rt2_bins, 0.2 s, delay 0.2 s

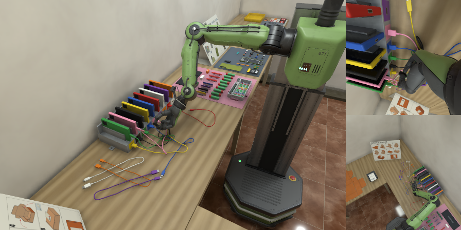R 451 -568 99, 85 -52 -7, -4 6 -100, 1, tips 20 35 107, 18 58 107, 6 46 62, -10 43 56. Base. Camera 1108 -134 789, -69 -35 -63, -44 90 -2

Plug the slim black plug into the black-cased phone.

0 129 125 127 127 128 131 255 128 129 127 128 128 128 128 128 128 128 128 128 128 128 128
